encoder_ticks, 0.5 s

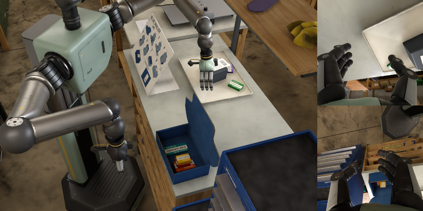R joints 122 61 -122 132 -77 8 32, 398 -293 181, 0 1 -100, -58 82 1, 37, tips 0 -28 145, 23 26 146, 0 26 147, -23 27 147. L joints 111 63 -122 104 -64 1 51, 543 373 135, 19 -5 -98, -18 98 -9, 90, tips 0 55 145, 23 -53 147, 0 -53 147, -23 -53 147. Torso joints 809. Base. Camera 831 -856 1225, -30 63 -72, 91 42 -1
3431,2745,656,3545,1173,2143,2411,37,0,-28,145,23,26,146,0,26,147,-23,27,147,3307,2759,657,3235,1320,2057,2631,90,0,55,145,23,-53,147,0,-53,147,-23,-53,147,809,0,0,2048

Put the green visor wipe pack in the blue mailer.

3431,2745,656,3546,1172,2143,2412,37,0,-28,145,23,27,146,0,27,147,-23,27,147,3254,2653,614,2801,1342,2289,2165,90,0,55,145,23,-54,147,0,-53,147,-23,-53,147,809,0,0,2048
